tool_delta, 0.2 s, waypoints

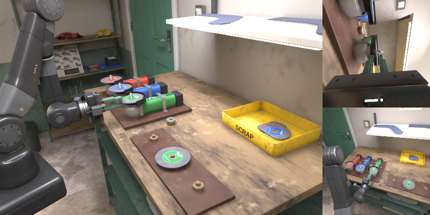R -190 380 910, 90 0 44, 0 -100 0, 16. Base. Camera 474, -3 42 91, 100 7 0

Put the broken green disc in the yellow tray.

R500501509500500500500 B500500500
